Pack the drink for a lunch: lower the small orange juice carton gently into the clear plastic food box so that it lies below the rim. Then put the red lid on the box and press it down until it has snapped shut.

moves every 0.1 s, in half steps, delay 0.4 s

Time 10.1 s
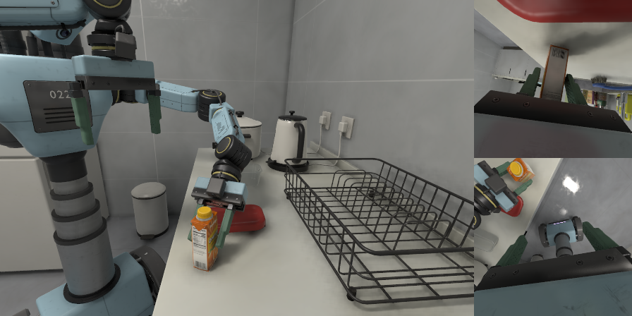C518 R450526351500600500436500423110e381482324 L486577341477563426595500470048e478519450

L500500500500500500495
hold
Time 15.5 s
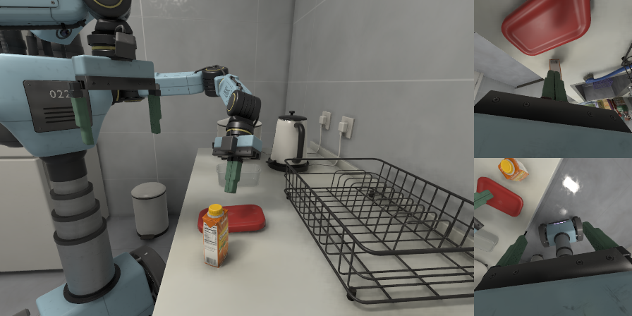C518 R450526351500600500436500423110e381482324 L498562368487585449583482447000e481499465

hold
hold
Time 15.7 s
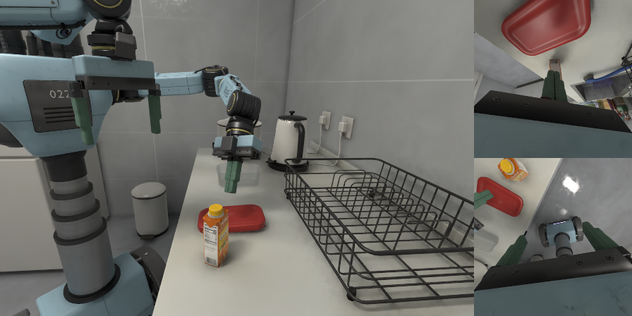C518 R450526351500600500436500423110e381482324 L498562368487585449583482447000e481499465

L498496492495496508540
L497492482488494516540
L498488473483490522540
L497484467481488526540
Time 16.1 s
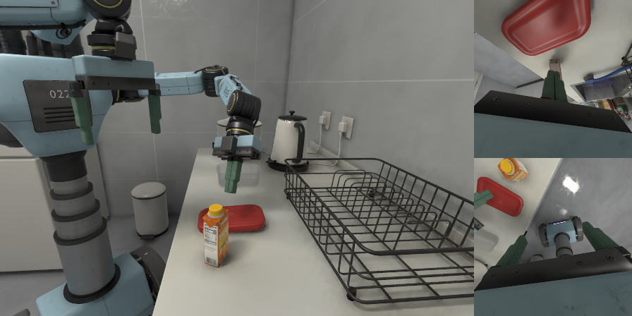C518 R450526351500600500436500423110e381482324 L498562368487585449583482447000e481499465

L496484466480488528534
L497484467480488528500
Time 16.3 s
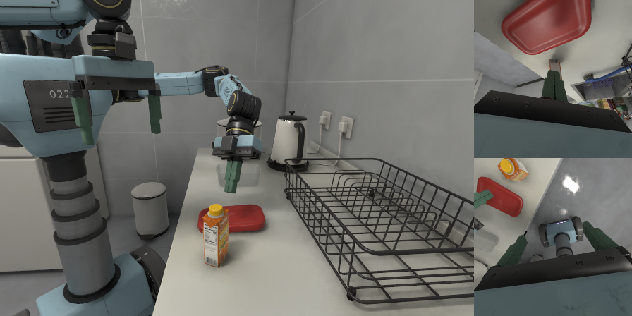C518 R450526351500600500436500423110e381482324 L497561367484583447585483449006e481501465

L499488476483492522500
L499492483489494514500
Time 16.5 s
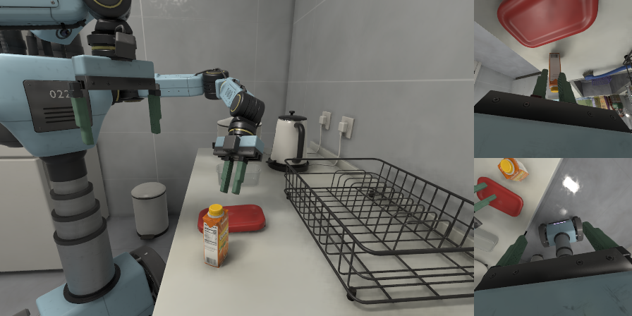C518 R450526351500600500436500423110e381482324 L497560364479578441588488454035e481504464

L499496490495496508500
hold
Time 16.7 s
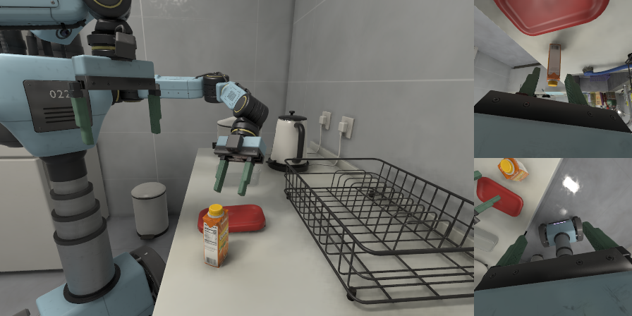C518 R450526351500600500436500423110e381482324 L497558360475571434591494458062e481508463

L500500500499500502500
L500500500
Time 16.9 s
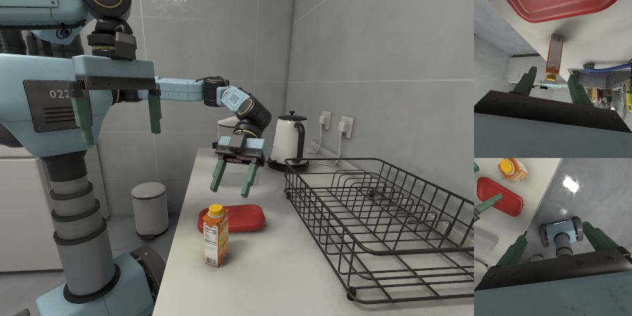C518 R450526351500600500436500423110e381482324 L497557358471565430592498461062e481510463

hold
hold
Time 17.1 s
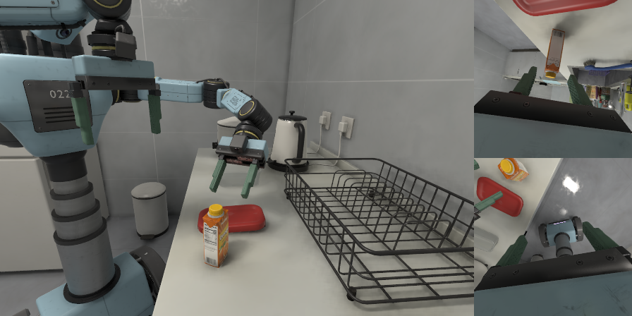C518 R450526351500600500436500423110e381482324 L497557357471563428593500462062e481510463

L493518488500496500495e500500493
L486538474500494500500e497508482
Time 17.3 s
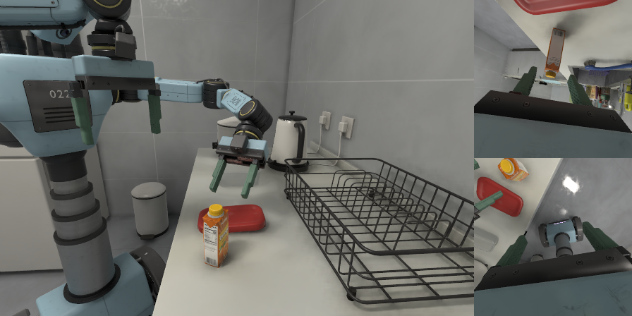C518 R450526351500600500436500423110e381482324 L497557357471563428593500462062e481511463

L483554463e493522470
L484558459500498500495
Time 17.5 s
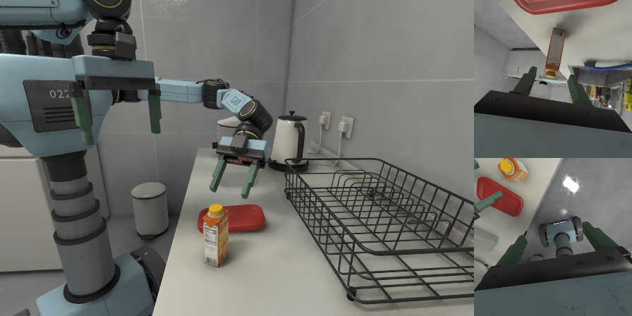C518 R450526351500600500436500423110e381482324 L497557357471563428593500462062e481511463

L486558463
L487550468500498500496
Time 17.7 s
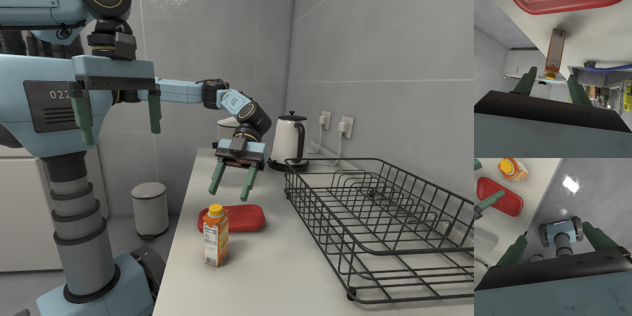C518 R450526351499600500436499423110e381482325 L495561354472563427593500464057e481511461

L490540475
L493528481
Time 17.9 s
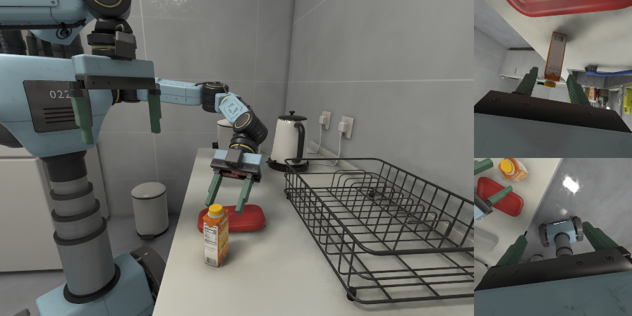C518 R450526351500600500436500423110e381482324 L494567350473563427594500465052e480515456

L497514491
L499506497
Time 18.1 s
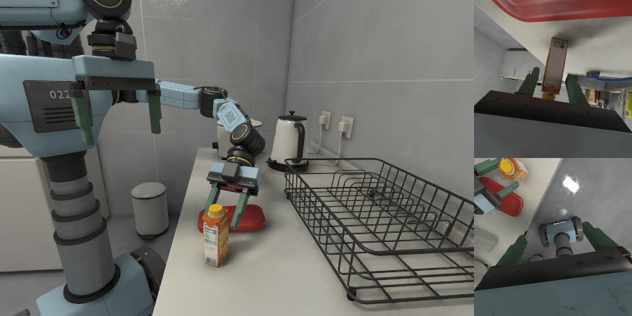C518 R450526351499600500436500423110e381482324 L492573346473563427594500465048e479518452

hold
L500500500500500500495
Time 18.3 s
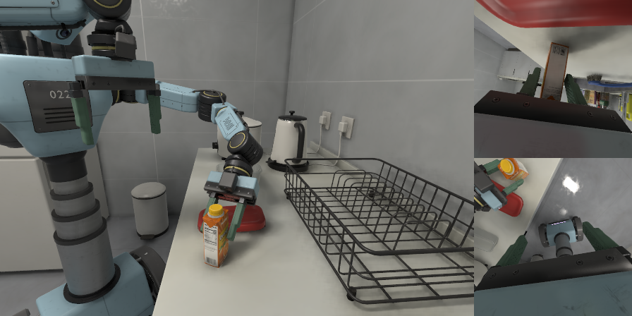C518 R450526351500600500436500423110e381482324 L491576344473563427594500466048e478521450

hold
L500498500500500500495
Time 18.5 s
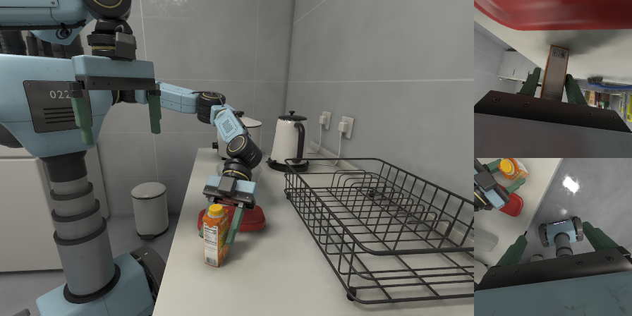C518 R450526351500600500436500423110e381482324 L491577344473563427594500466048e478521449

hold
L500500500500500500495
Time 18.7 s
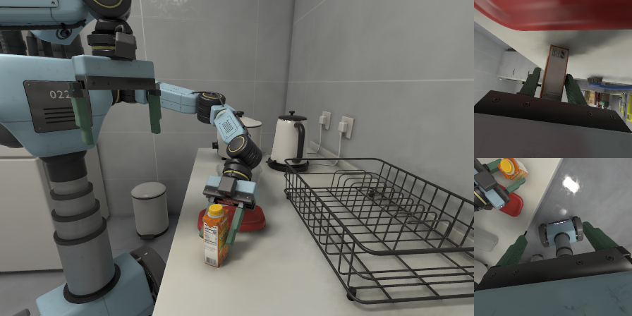C518 R450526351500600500436500423110e381482324 L491577344473563427594500466043e478521449

hold
hold
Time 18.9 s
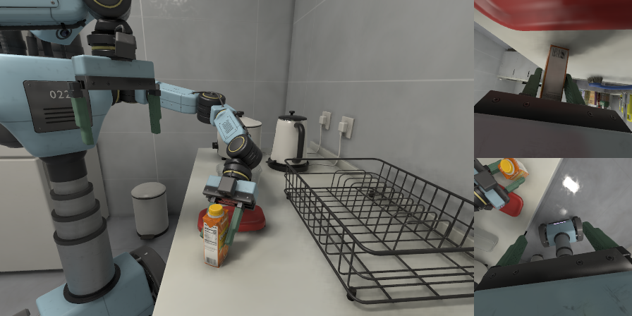C518 R450526351500600500436500423110e381482324 L491577344473563427594500466038e478521449

hold
L511476505500500500495
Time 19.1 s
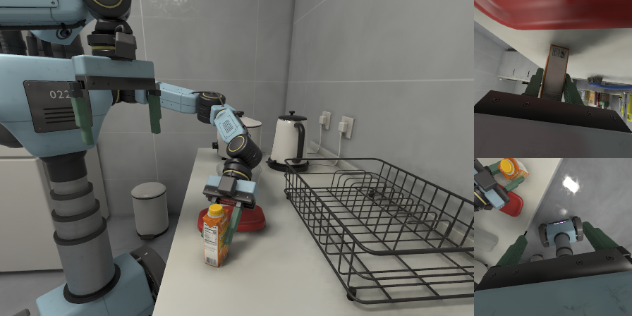C518 R450526351500600500436500423110e381482324 L491576344473563427594500466037e478521449

L520450513501502498500
L527430529505506492500e511446524
L526432548511510483500e514436530
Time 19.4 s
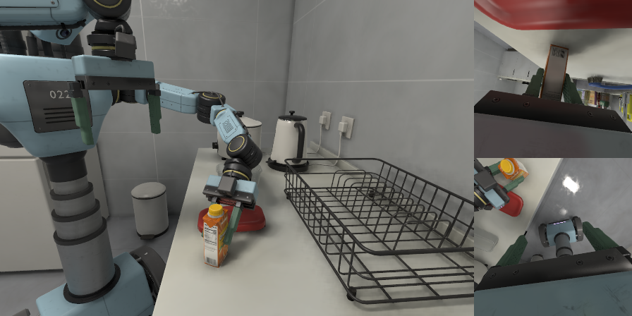C518 R450526351500600500436500423110e381482324 L491576344473563427594500466037e478521449

L520454558516514479500e510444537
L511480564518518476500e509454534
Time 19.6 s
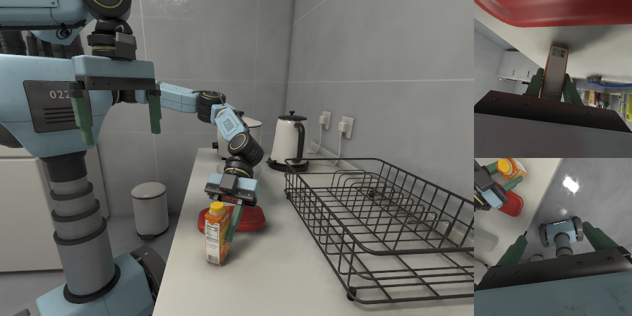C518 R450526351499600500436500423110e381482324 L494572345473563427594500465036e479519451

L504496564519518474500
L502500563520518472500
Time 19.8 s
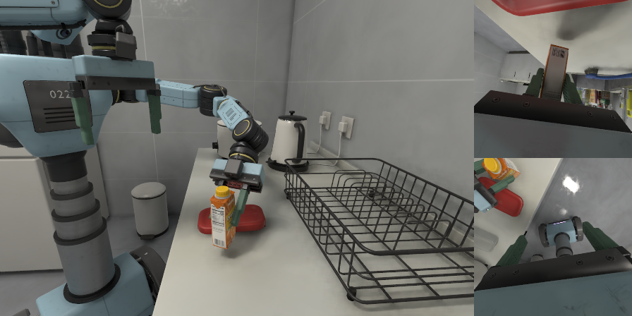C518 R450525351500600500436500423110e381482324 L496564350474568431592496462036e480512454

L501502562522518474500
L501502562520518472500
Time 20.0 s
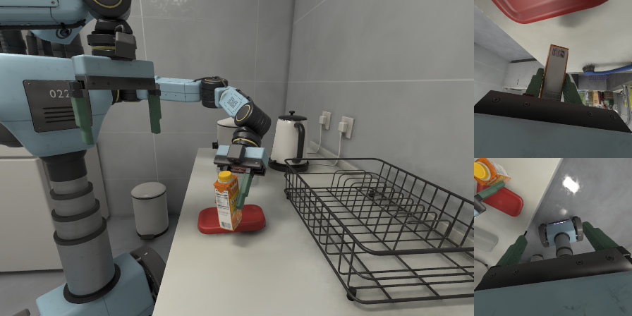C518 R450526351499600500436500423110e381482324 L497562357476574437589491455036e481507458

L502500563520518472500
L502500563519518474500e497462527
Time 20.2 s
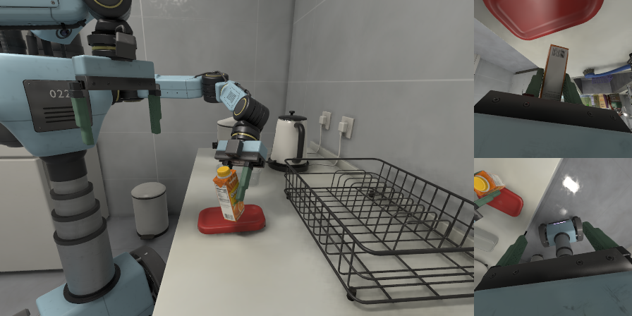C518 R450526351499600500436500423110e381482324 L498562364481581445585485449036e481503462

L503500562521516475500e495466530
L503500562522516474500e495472526
